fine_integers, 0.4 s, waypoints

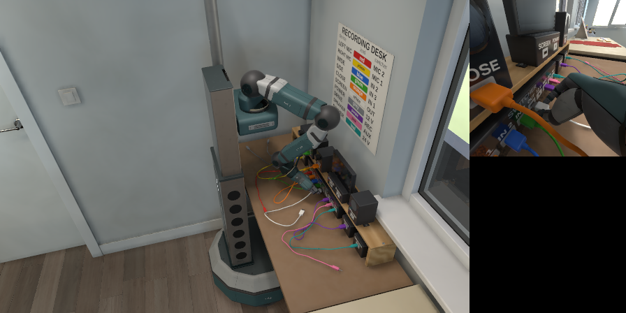R 292 -185 46, 64 4 -77, 8 -100 1, 6, tips 16 33 124, 15 63 126, 7 45 63. Base. Camera -246 -1338 1219, 11 79 -60, 97 -21 -9
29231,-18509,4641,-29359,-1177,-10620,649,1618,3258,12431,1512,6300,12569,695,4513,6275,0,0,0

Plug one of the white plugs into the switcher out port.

30066,-18513,4654,-29317,-1186,-10668,0,1634,4128,12222,1616,5403,12287,692,4519,6298,18,0,-1
